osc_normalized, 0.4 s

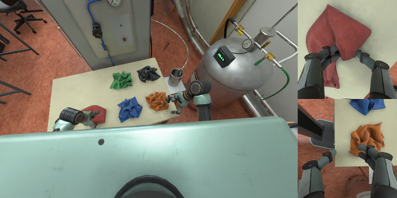R 322 -156 892, -5 42 -90, 96 25 7, 55, tips 0 -36 145, 12 35 147, -12 36 147. L 290 366 801, 13 6 -99, -91 -38 -14, 42, tips 0 30 146, 12 -29 146, -12 -29 147. Base. Head -4 66. Camera 111 -3 1510, 41 -3 -91, -7 -100 0

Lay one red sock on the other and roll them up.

[0.000, 0.000, 0.000, 0.000, 0.000, 0.000, 0.13, 0.000, 0.000, 0.000, 0.000, 0.000, 0.000, 0.000, 0.000, 0.000, -0.007, -0.001, 0.003, 0.008, -0.037, 0.001, 0.59, 0.000, -0.048, 0.000, 0.000, 0.026, 0.000, 0.000, 0.035, 0.000, 0.000, 0.000, 0.000, 0.000, 0.000]
